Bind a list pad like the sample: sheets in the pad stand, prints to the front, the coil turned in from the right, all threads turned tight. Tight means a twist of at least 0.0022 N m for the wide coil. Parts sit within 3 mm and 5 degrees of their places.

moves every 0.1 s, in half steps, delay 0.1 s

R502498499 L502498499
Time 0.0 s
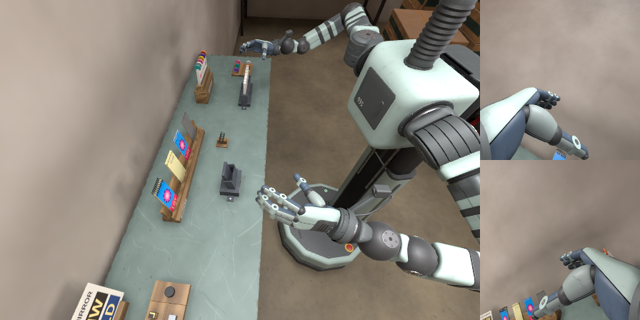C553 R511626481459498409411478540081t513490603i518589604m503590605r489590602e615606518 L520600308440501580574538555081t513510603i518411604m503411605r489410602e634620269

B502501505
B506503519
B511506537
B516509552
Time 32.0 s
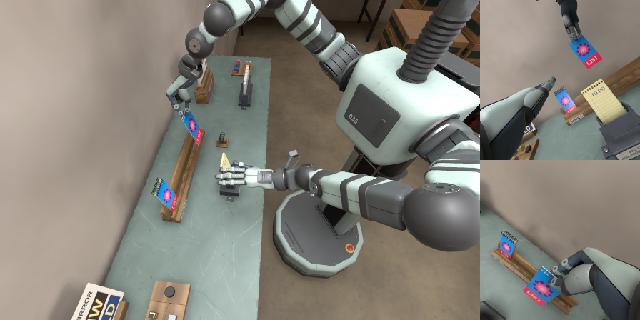C553 R462619379517594472403521510000t513532605i520542605m506542605r492535548e524557440 L500653342452584525587548508025t547413562i522380581m503371586r485378582e570578283

R597498445502500510500
R593504446501500508500
R579528454500498506500
R558554466500498506500
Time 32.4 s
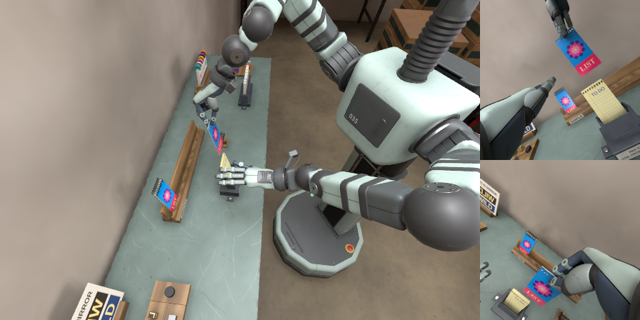C553 R482620368511596473402514510000t513532605i520542605m506542605r492535548e526553436 L501653342452584525587548508025t547413562i522380581m503371586r485378582e570578283

R530570483
R507570495500500500500
R498556501
R499538503
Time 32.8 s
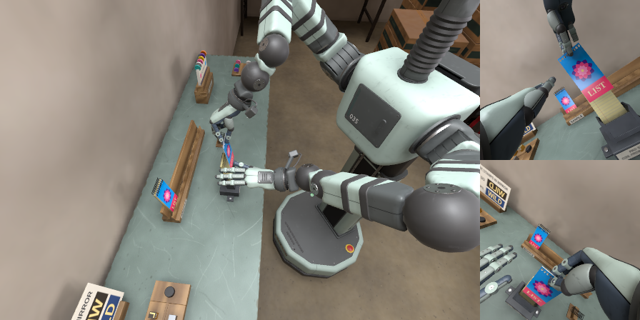C553 R487634364510596473401513510000t513532605i520542605m506542605r492535548e522557432 L500653342452584525587548508025t547413562i522380581m503371586r485378582e570578283

R503518501
hold
hold
hold
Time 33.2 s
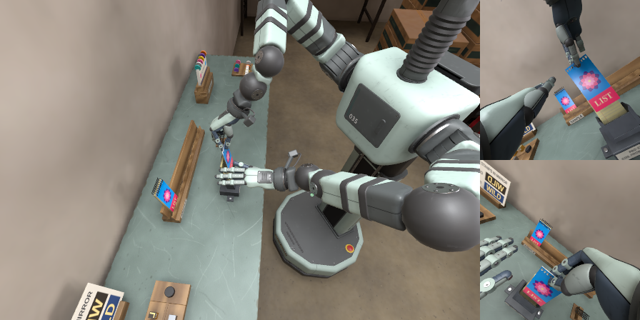C553 R487638364510596473401513510000t513532605i520542605m506542605r492535548e521558431 L501653342452584525587548508025t547413562i522380581m503371586r485378582e570578283

Ri499497499r500499500
hold
hold
Rr500499500
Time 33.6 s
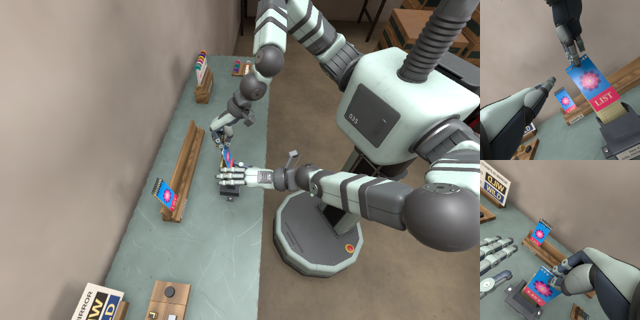C553 R487638364510596473401513510000t513532605i521542605m506542605r492534548e521558431 L500653342452584525587548508025t547413562i522380581m503371586r485378582e570578283

hold
Rr500499500
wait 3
R501502502499498503500
R496504501497496503500
R496508501495496504500
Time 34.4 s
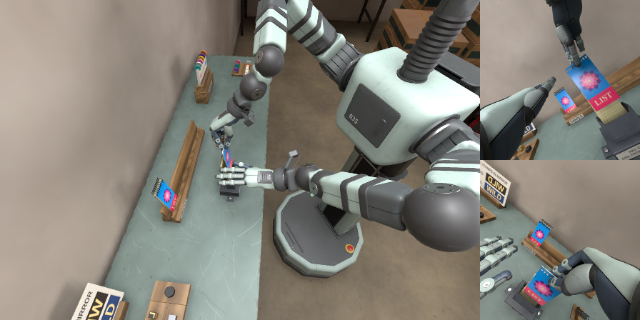C553 R487638364509596473401512509000t513532605i520542605m506542605r492533548e521558432 L501653342452584525587548508025t547413562i522380581m503371586r485378582e570578283

R496512501495496504500
R499518503e487520505
R503524501
R506530500
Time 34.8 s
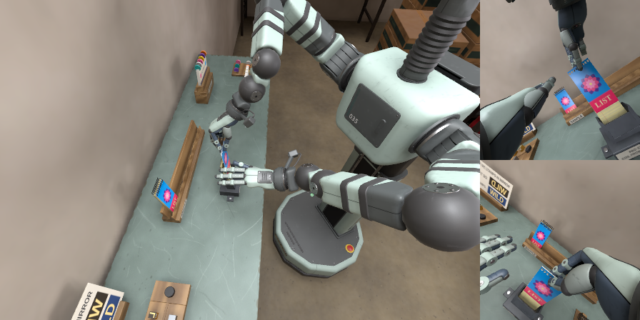C553 R485642365508595470401510507000t513532605i520542605m506542605r492533548e519562434 L500653342452584525587548508025t547413562i522380581m503371586r485378582e570578283

R510532498
R510530498
R508526499
R508520499
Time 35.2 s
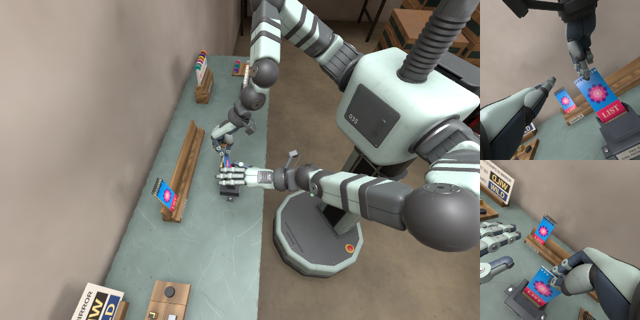C553 R487649364508595470401510507000t513532605i520542605m506542605r492533548e517564431 L500653342452584525587548508025t547413562i522380581m503371586r485378582e570578283

R508514499
R506508500
hold
hold
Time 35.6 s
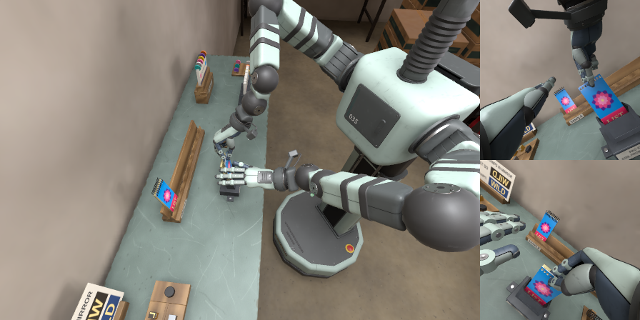C553 R488652364508595470401510507000t513532605i520542605m506542605r492533548e516565430 L500653342452584525587548508025t547413562i522380581m503371586r485378582e570578283

hold
Rt500504499i499498500m500498499
R503500501t500499500i500501500m500499500
Rm500501500
hold
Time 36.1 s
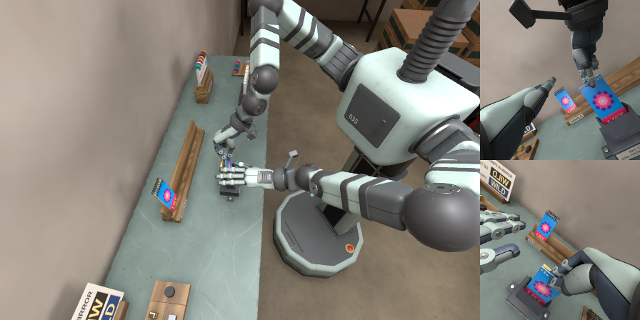C553 R488652364508595470401510507000t513530605i520541605m506542606r492533548e516565431 L500653342452584525587548508025t547413562i522380581m503371586r485378582e570578283

Rt500500499i500503501m500502500
R502496499i501504501m500503500
R502490499t500496499i501508500m500507500
R503484501t500492500i500510499m500512500r500500504
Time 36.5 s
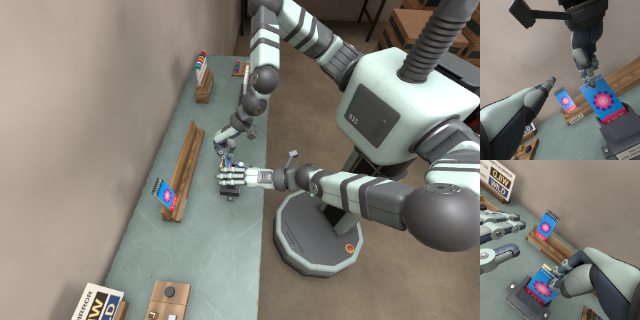C553 R488651364508595470401510507002t513529604i520544606m506545605r492533548e516565431 L500653342452584525587548508025t547413562i522380581m503371586r485378582e570578283

R503476501t500490500i500513500m500513500
R502468506499500503500t500489500i500514500m500512500r500500506
R500470528498500507500t500489500i500513500m500511500
R499478554499502509500t500488500i500512500m500511500r500501503
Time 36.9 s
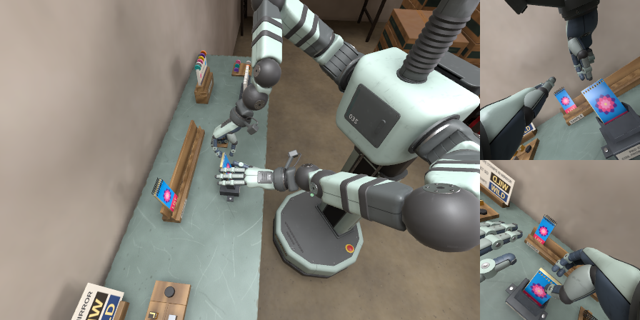C553 R487646366506595470401508507029t513517604i520559605m506559605r492533554e519562435 L501653342452584525587548508025t547413562i522380581m503371586r485378582e570578283

R498480580499502513500t500488500i500512500m500511500e512508579
R495482596498502518500t500491500i500510500m500509500
R494494605497504516500t500495500
R493508603497504514500t500499500
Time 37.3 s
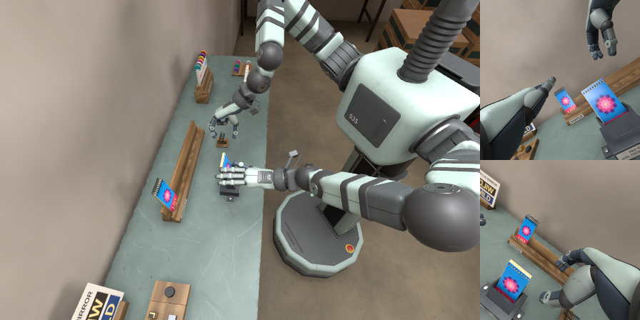C553 R486643386495595468400497509053t512506604i520571605m506571605r492534555e523565455 L501653342452584525587548508025t547413562i522380581m503371586r485378582e570578283

R492530595498502511500t500501500
R492550586500500506500
R491566578501500504500
R492574571
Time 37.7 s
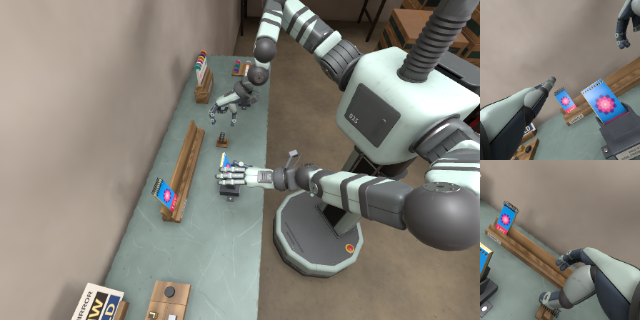C553 R483652405489594467401491510053t512507604i520572605m506572605r492534555e530584478 L500653342452584525587548508025t547413562i522380581m503371586r485378582e570578283

R493576567
R493572562500500500500
R495564555
R497552544
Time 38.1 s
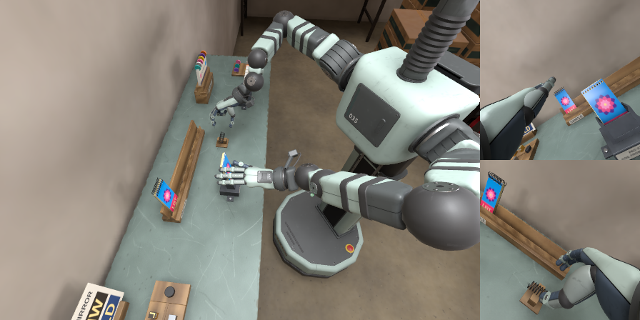C553 R481668418488593466401491510053t512507604i520572605m506572605r492534555e544608491 L500653342452584525587548508025t547413562i522380581m503371586r485378582e570578283

R499538530
R499524520
R500510511
hold
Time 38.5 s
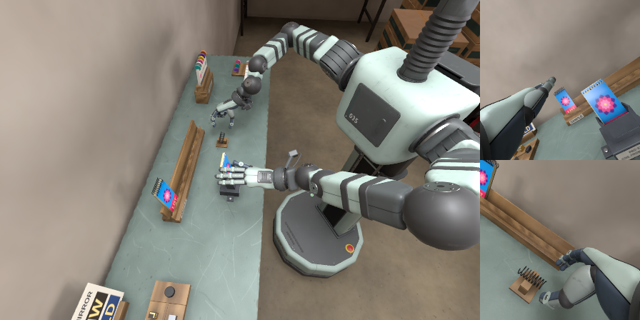C553 R480674423488593467401491510053t512507604i520572605m506572605r492534555e550615493 L500653342452584525587548508025t547413562i522380581m503371586r485378582e570578283

hold
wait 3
R505496496
hold
hold
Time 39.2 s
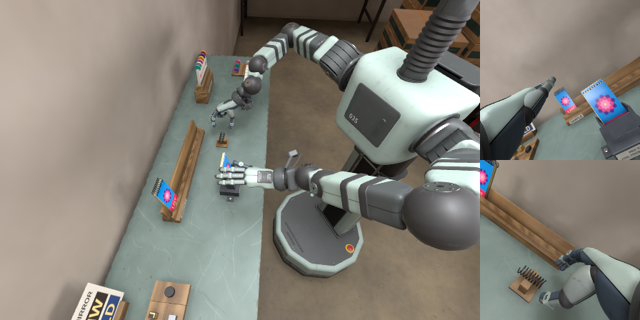C553 R481674423488593467401490510053t512507604i520572605m506572605r492534555e550615493 L500653342452584525587548508025t547413562i522380581m503371586r485378582e570578283

hold
R502506493t500504500i500496500m500497500
R501514487t500506500i500495500m500495500
R501520485502500499500i500495500
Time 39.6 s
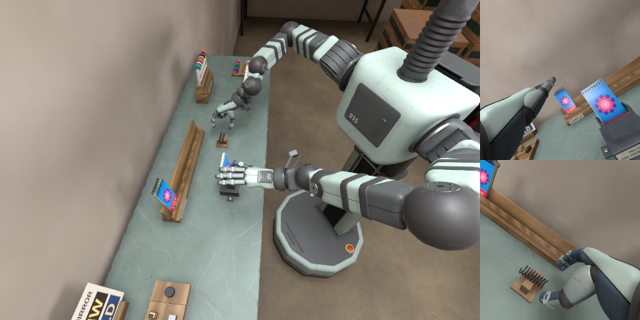C553 R481676421488593467401491510048t513509604i520569605m506569605r492534555e548612492 L500653342452584525587548508025t547413562i522380581m503371586r485378582e570578283

R499522485t500505500i500495500m500495500
R498520488500500500500t500504500i500495500m500495500
R501518491t500504500i500495500m500495500
R502514493t500504500i500495500m500495500
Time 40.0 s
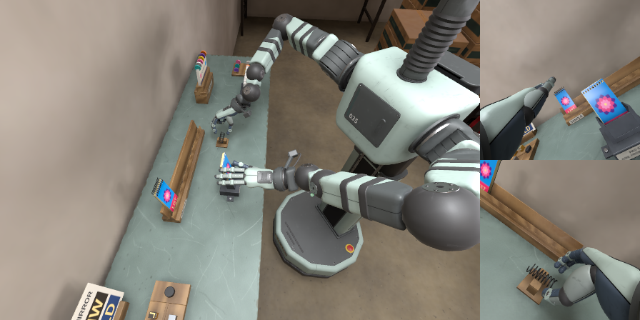C553 R480681419488594467401491510036t513515604i520564605m506563605r492534555e540604489 L500653342452584525587548508025t547413562i522380581m503371586r485378582e570578283

R502510495t500504500i500495500m500495500
R501506497t500504500i500495500m500495500
Rt500504500i500495500m500495500
Rt500504500i500495500m500495500
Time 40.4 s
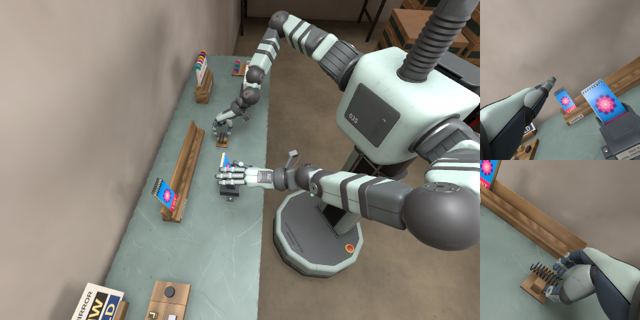C553 R480682418488594467401491510027t513518604i520558605m506558605r492534555e537602487 L500653342452584525587548508025t547413562i522380581m503371586r485378582e570578283

Rt500504500i500495500m500495500
Rt500504500i500495500m500495500
Rt500504500i500495500m500495500
Rt500499500i500495500m500495500
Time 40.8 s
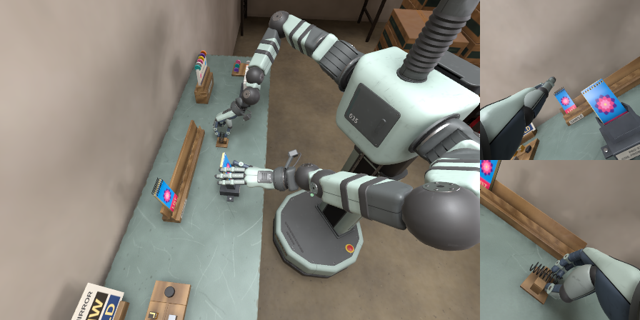C553 R480682418488594467401491510017t513522605i520552606m506552605r492534555e537602487 L500653342452584525587548508025t547413562i522380581m503371586r485378582e570578283

Rt500501500i500499500m500499500
Rt500506499i499498499m500498499r500500499
Rt500510498i499498499r500500497
hold
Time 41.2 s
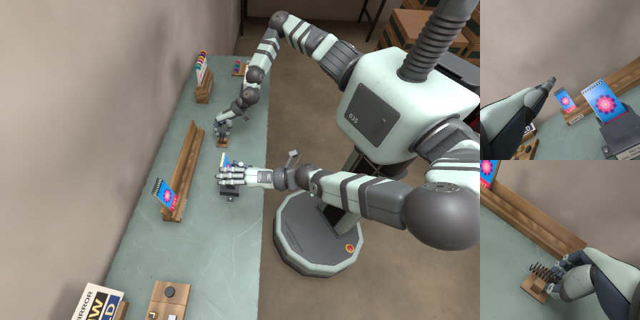C553 R480682418488594467401491510016t513523605i520551605m506551606r492534554e537602487 L500653342452584525587548508025t547413562i522380581m503371586r485378582e570578283

Rt501509498i499496499m499496498
Ri499495499m499495498r500500498
Rr500500498
hold
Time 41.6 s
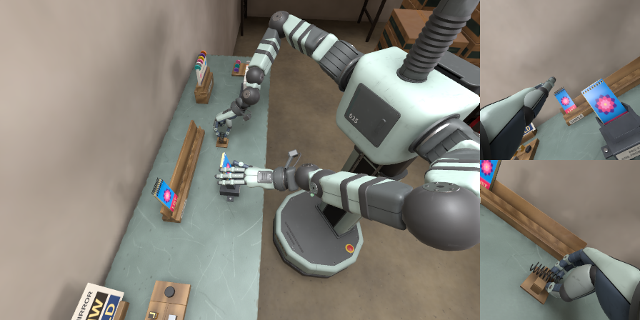C553 R480682418488594467401491510015t513523605i520551606m505551605r492534552e537602487 L500653342452584525587548508025t547413562i522380581m503371586r485378582e570578283

R503498501r500500498
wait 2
Rt500508498r500501499
hold
R503488501
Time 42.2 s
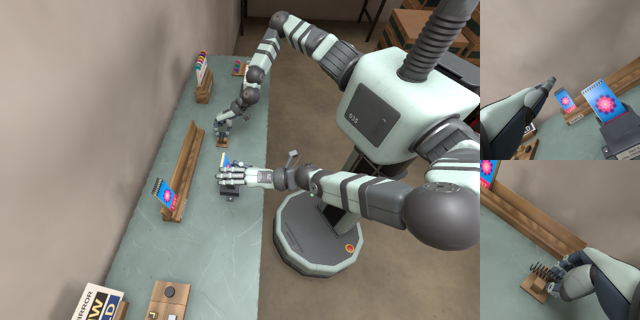C553 R480682419488594467401491510015t513523605i520551606m505551605r492535549e537602487 L500653342452584525587548508025t547413562i522380581m503371586r485378582e570578283

R503474501
R505456496
R507440489
R511432477
